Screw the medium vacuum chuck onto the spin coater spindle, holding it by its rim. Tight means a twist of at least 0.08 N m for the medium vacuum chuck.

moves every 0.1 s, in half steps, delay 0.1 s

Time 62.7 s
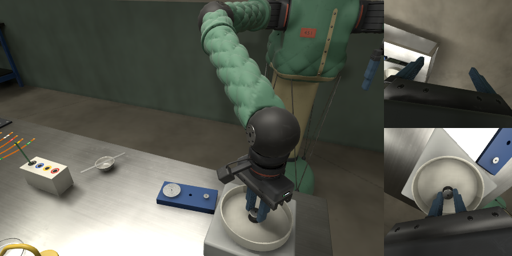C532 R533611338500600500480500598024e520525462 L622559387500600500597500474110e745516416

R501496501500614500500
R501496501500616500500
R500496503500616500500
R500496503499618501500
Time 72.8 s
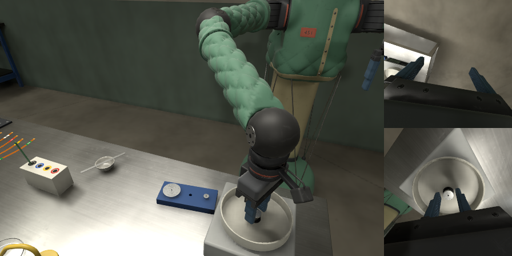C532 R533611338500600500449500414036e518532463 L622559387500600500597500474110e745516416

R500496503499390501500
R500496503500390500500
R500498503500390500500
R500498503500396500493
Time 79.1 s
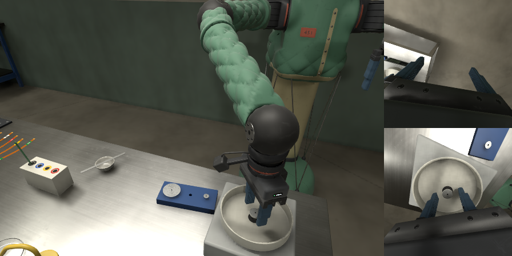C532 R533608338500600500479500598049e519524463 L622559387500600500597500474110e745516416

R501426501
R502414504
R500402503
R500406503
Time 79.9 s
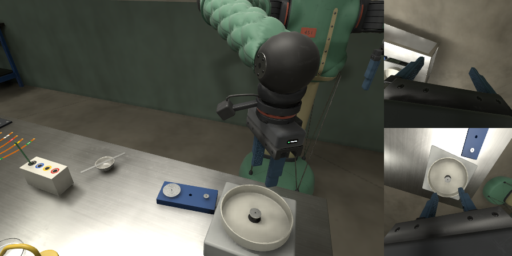C532 R533579338500600500479500598049e519510466 L622559387500600500597500474110e745516416

hold
hold
hold
hold
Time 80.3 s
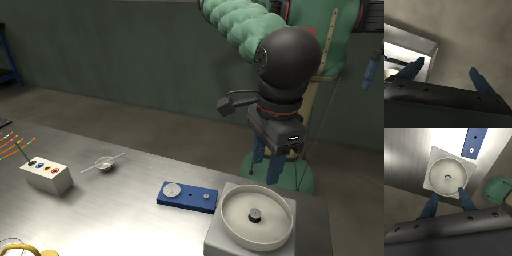C532 R533579338500600500479500598049e519510466 L622559387500600500597500474110e745516416

hold
hold
hold
hold
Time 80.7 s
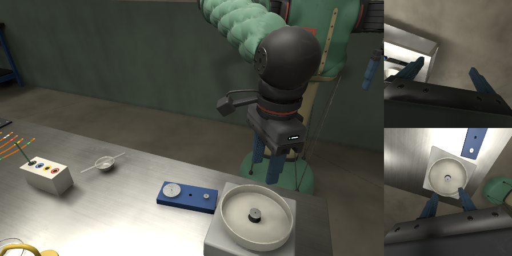C532 R533579338500600500479500598049e519510466 L622559387500600500597500474110e745516416

hold
hold
hold
hold
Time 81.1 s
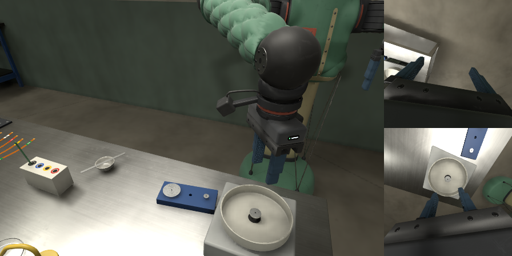C532 R533579338500600500479500598049e519510466 L622559387500600500597500474110e745516416

done
